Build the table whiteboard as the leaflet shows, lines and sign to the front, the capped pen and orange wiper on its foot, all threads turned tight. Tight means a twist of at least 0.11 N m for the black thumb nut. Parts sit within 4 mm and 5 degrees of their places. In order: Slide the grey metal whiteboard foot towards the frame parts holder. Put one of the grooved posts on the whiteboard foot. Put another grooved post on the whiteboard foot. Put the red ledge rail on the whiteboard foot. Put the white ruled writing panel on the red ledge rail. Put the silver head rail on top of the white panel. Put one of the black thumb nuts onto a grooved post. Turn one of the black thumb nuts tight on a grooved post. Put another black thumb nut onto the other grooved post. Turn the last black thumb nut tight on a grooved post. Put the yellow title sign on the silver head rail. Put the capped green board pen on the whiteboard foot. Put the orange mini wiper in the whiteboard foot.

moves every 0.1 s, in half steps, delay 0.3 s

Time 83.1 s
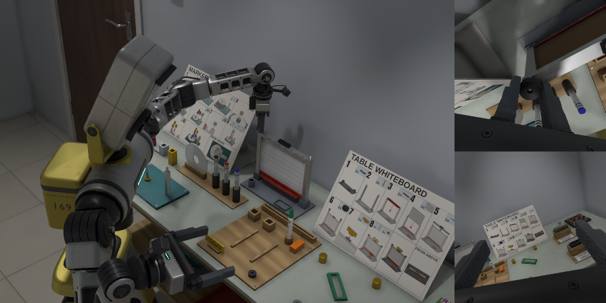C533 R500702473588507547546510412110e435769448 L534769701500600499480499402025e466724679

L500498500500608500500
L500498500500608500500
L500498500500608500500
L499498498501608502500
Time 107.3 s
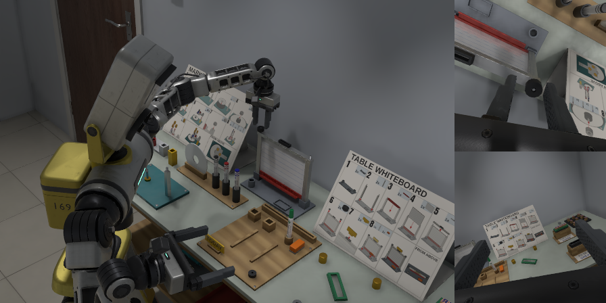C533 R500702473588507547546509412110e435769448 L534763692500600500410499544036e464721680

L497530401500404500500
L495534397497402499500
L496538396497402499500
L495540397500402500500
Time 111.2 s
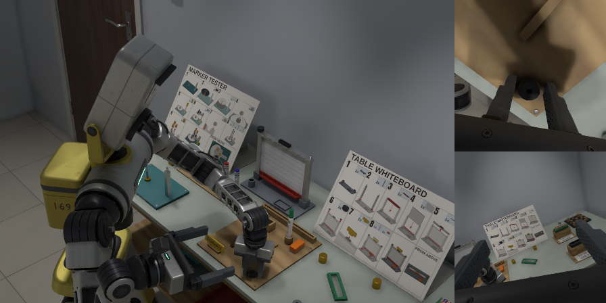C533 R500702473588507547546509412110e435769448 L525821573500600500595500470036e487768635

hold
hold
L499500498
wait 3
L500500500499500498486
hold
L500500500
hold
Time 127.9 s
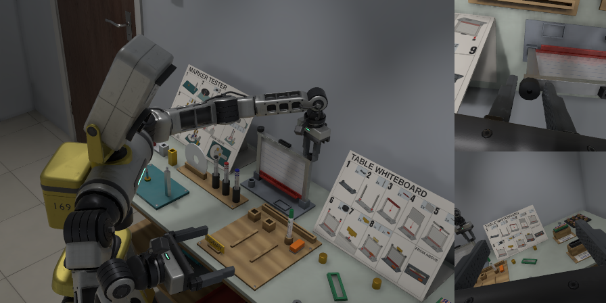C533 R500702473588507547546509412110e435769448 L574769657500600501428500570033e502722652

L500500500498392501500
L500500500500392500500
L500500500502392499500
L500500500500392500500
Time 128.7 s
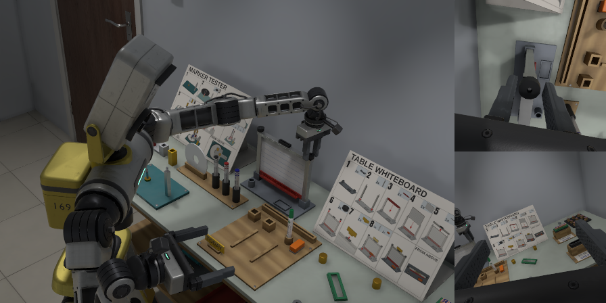C533 R500702473588507547546509412110e435769448 L574769657500600500426499433033e502723651

L500500500500392500500
L499500498500392500500
L500500500500392500500e498512497
L500500500500392500500
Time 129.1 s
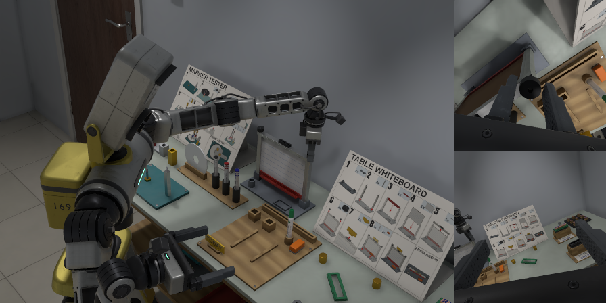C533 R500702473588507547546509412110e435769448 L574769657500600500507500400033e502723651

L500500500500392500500
L500500500500392500500
L500500500500392500500
L500500500500392500500
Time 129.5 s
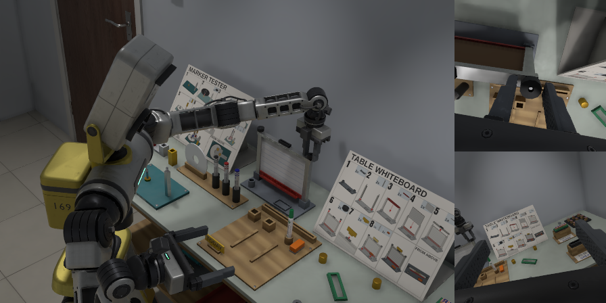C533 R500702473588507547546509412110e435769448 L574769657500600500577499436033e502725650

L500500500500392500500
L500500500500392500500
L500500500500392500500
L500500500500392500500
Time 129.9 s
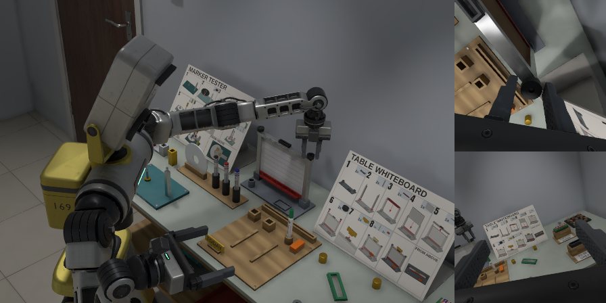C533 R500702473588507547546509412110e435769448 L574769657501600500599499512033e502726650

L500500500500400500500
L500500500500436500500
hold
hold
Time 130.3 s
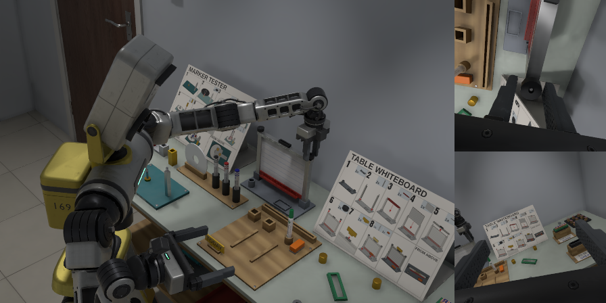C533 R500702473588507547546509412110e435769448 L574769657501600500569499573033e503727650

hold
L500500500498500501489
hold
hold
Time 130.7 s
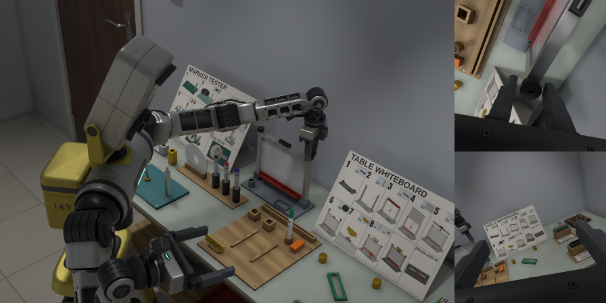C533 R500702473588507547546509412110e435769448 L574769657501600501554499584033e503727649

hold
L500500500500524500495
L500500500500568500500
L500500500500598500500
L500500500500606500500
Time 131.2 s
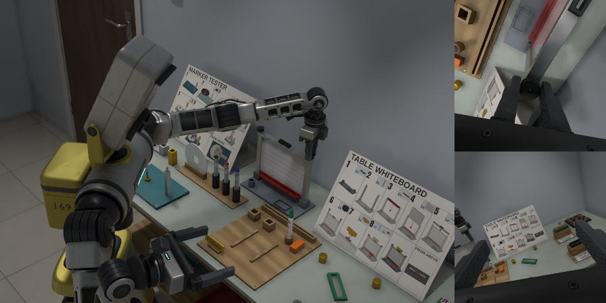C533 R500702473588507547546509412110e435769448 L574769657500600500555500583025e503727649

L500500500500608500500
L500500500500608500500
L500500500500608500500
L499500498500608500500
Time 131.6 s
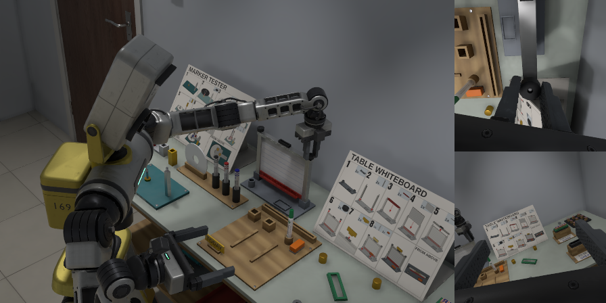C533 R500702473588507547546509412110e435769448 L574769657500600500596500527025e503726650

L499500498500608500500
L500500500498608501500
L500500500498608501500
L500500500500608500500
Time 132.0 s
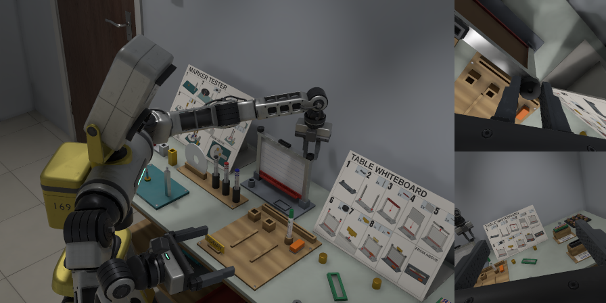C533 R500702473588507547546509412110e435769448 L574769657500600500586500450025e502725651

L500500500500608500500e499502498
L500500500500608500500
L500500500500608500500
L500500500500608500500
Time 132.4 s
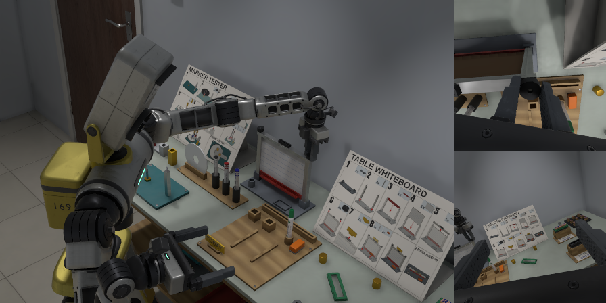C533 R500702473588507547546509412110e435769448 L574769657500600500533500406025e502724651

L500500500498608501500
L500500500498608501500
L499500498500608500500
L497500499500608500500
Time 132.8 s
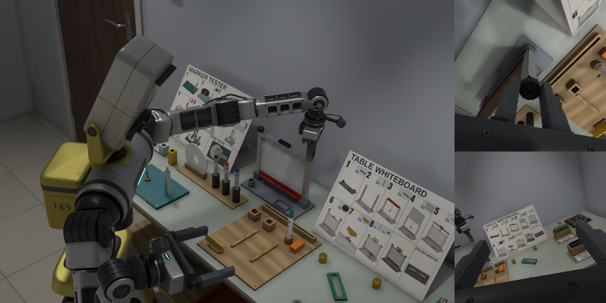C533 R500702473588507547546509412110e435769448 L574769657500600500455500411025e503723651

L498500501498608501500
L500500500498608501500
L500500500500608500500
L498500501500608500500
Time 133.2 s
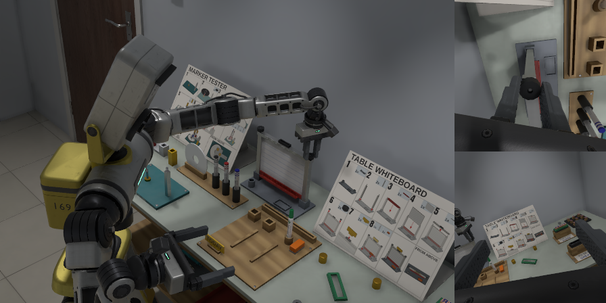C533 R500702473588507547546509412110e435769448 L574769657500600501402500480025e502722651

L500500500501608502500
L500500500501608502500
L500500500500584500500
L498498501500542500500
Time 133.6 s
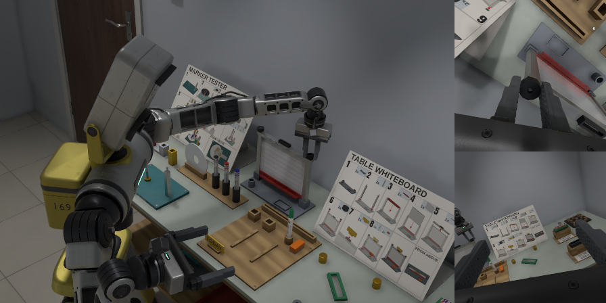C533 R500702473588507547546509412110e435769448 L574769658500600500418500557025e502721652

hold
hold
hold
hold
